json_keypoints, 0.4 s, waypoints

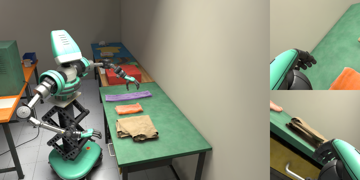R 439 -271 800, 51 35 -79, 66 43 62, 46, tips 15 16 124, 21 77 125, 4 77 125, -13 78 121, -27 80 109. L 555 245 1010, 20 4 -98, -96 -17 -21, 76, tips 15 -1 125, 21 -92 126, 4 -92 126, -12 -92 122, -27 -92 108. Base. Camera 1115 -1424 1841, -28 86 -43, 95 31 1
{"right": {"points": [377.5, -312.4, 894.4, 417.3, -284.7, 779.8, 460.5, -256.5, 820.4], "thumb": [15.3, 16.3, 123.8], "index": [20.9, 77.0, 125.1], "middle": [4.3, 77.0, 125.3], "ring": [-12.7, 78.3, 121.4], "little": [-27.1, 79.7, 109.2]}, "left": {"points": [530.3, 240.5, 1127.3, 508.3, 237.1, 1000.0, 600.7, 253.6, 1019.8], "thumb": [15.0, -1.4, 124.7], "index": [20.9, -92.1, 125.7], "middle": [3.9, -92.5, 125.7], "ring": [-12.3, -92.4, 122.0], "little": [-27.5, -92.3, 108.1]}, "base": [0.0, 0.0, 0.000]}

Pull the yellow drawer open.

{"right": {"points": [375.3, -327.9, 862.8, 418.4, -299.6, 749.5, 461.7, -273.6, 791.6], "thumb": [15.5, 16.1, 123.8], "index": [20.8, 77.0, 125.0], "middle": [4.3, 76.5, 125.3], "little": [-27.2, 80.3, 108.9]}, "left": {"points": [530.2, 241.4, 1127.2, 508.3, 238.1, 999.9, 600.5, 254.5, 1019.6], "thumb": [15.1, -1.4, 124.9], "index": [20.9, -92.2, 125.7], "middle": [4.0, -92.6, 125.7], "ring": [-12.2, -92.6, 122.0], "little": [-27.9, -94.2, 107.3]}, "base": [-0.2, 0.0, -0.001]}
